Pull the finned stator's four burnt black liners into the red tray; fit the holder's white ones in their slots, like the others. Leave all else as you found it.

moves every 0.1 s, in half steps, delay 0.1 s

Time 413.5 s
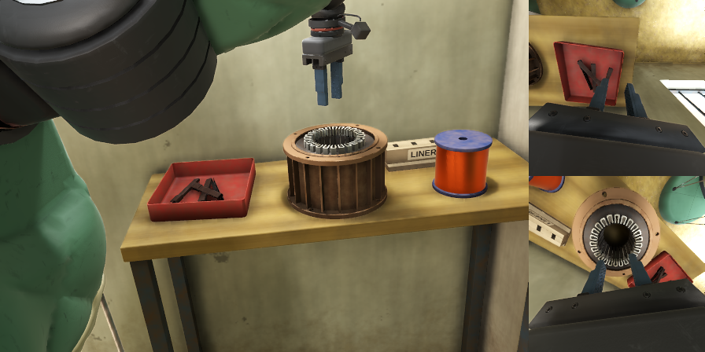C524 R528565480500600500437500422052e585456382 L432571476500600500402500518030e309487480

R531486475499500498540
R515494490499500498528
hold
R498496497
hold
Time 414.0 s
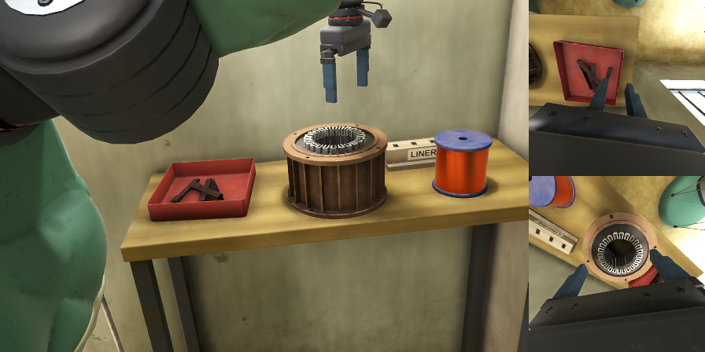C524 R534563476500600500437500422110e590458372 L432571477500600499402500518030e308488480

hold
hold
hold
hold
R497500499
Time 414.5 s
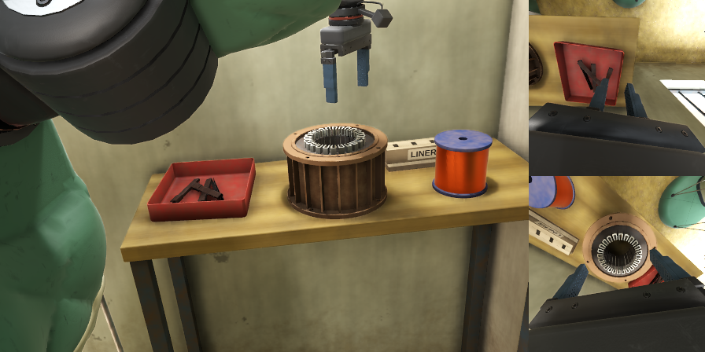C524 R535562475500600500437500422110e590458371 L432571476500600500402500518030e309488480

hold
hold
hold
hold
hold
